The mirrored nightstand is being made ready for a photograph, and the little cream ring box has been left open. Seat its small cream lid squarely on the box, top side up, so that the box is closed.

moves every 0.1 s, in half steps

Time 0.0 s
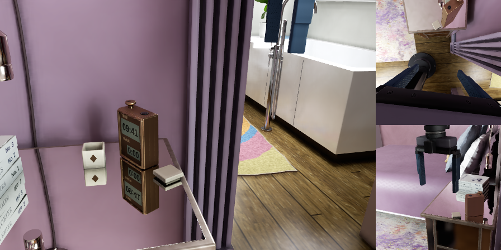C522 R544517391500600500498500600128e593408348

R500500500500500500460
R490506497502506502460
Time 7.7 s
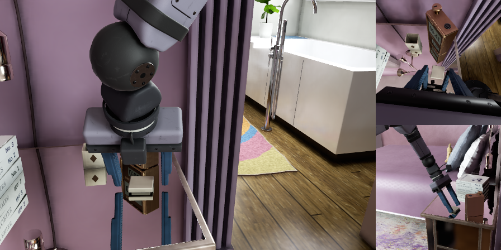C522 R484573373497585553600500505070e536456335

R500502500
R500500500500502500468
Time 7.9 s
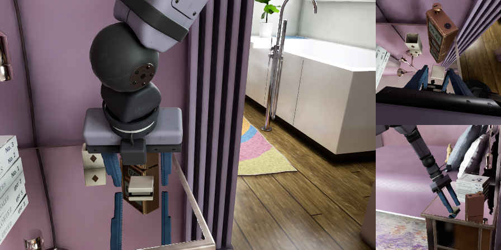C522 R484573373497585553600500505070e536457335

hold
hold
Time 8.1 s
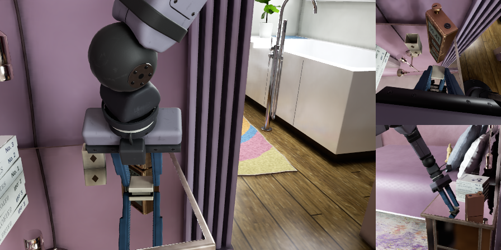C522 R484573373498585553600500504041e536457335

hold
hold
R500500500500500500496
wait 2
R498480502500498500500
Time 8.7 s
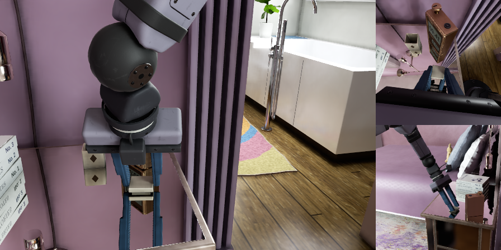C522 R484573373498585553600500504041e536457335

R492460504500496500500
R479442509500496500500
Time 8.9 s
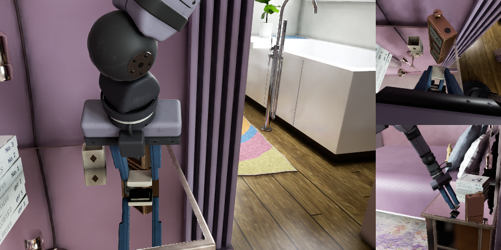C522 R483569373497585553600500506041e537454335

R465434516500494500500
R448438527500492500500
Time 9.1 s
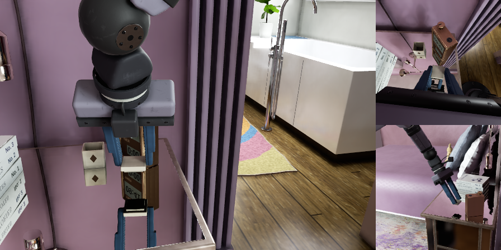C522 R481564374496585553600500507041e538450336

R440448539500492500500
R433462550500492500500
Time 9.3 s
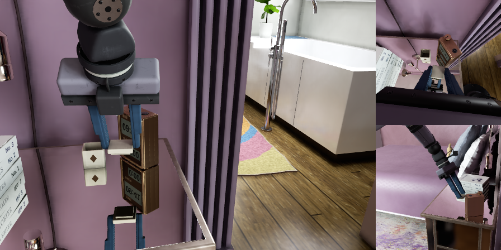C522 R473556379494585552599500511041e538451338

R433474556500490500500
R440488559502490500500
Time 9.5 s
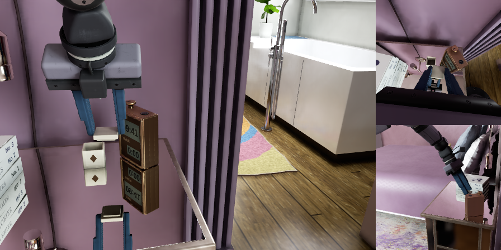C522 R468553383493585552599500514041e537456341

R451498557502492502500
R465508544502494502500
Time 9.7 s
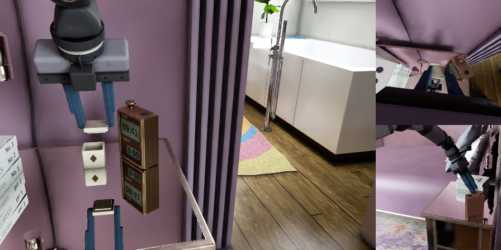C522 R461553389492585552599499517041e535461344

R480512529502494502500
R491508512
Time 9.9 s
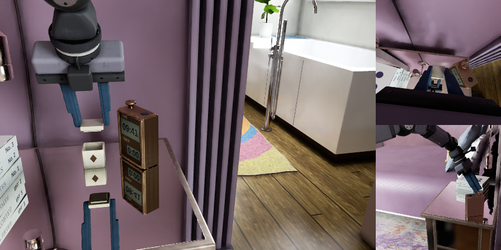C522 R458554394490585552598500520041e534465346

R496502504500498500500
hold
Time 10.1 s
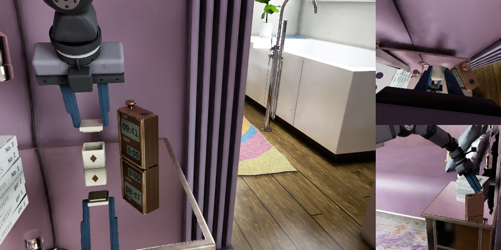C522 R457554394489585552598500520041e534466346

hold
R500512498
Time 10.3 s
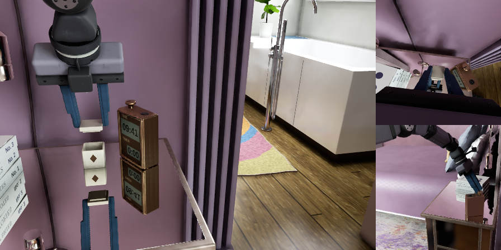C522 R457554394489585552598500520041e534466346

R502526498
R502532498500502500500
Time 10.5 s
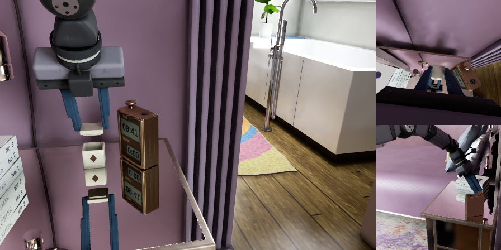C522 R457557394489585552598500520041e534467346

R500530498
R500524498
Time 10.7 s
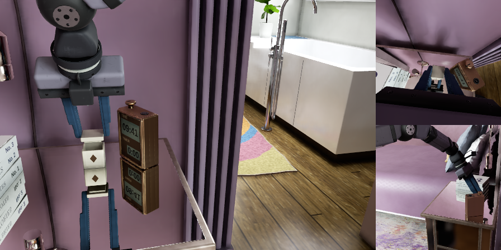C522 R458560394490585552598500520041e534470346

R500518500
R500512500
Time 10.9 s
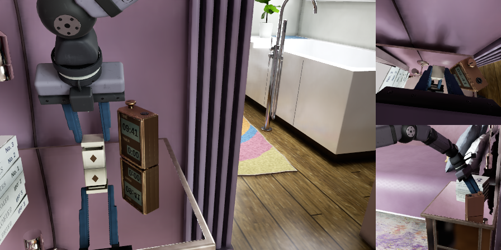C522 R458562394490585552598500519041e533472346

R500512500
R500510500
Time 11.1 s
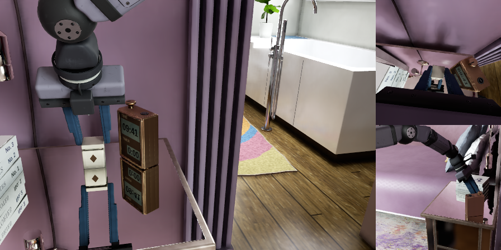C522 R458564394490585552598500519041e533473346

R500508500
R500504500
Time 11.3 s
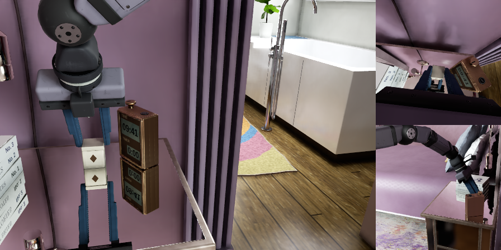C522 R457564394490585552598500520041e533473346

hold
hold
R502504500500500500517
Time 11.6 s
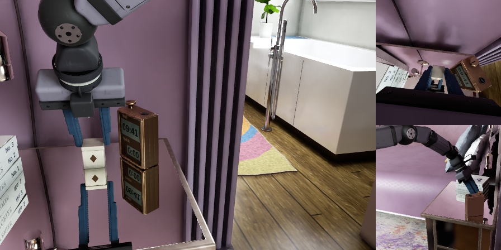C522 R457564394490585552598500520041e533473346

hold
R500504500
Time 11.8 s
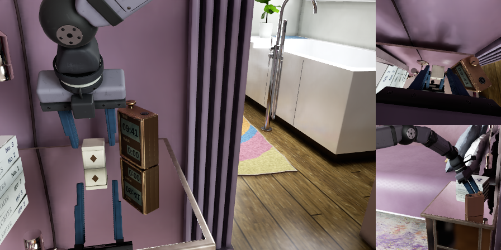C522 R458565394490585552598500519058e533473346

hold
R500490500
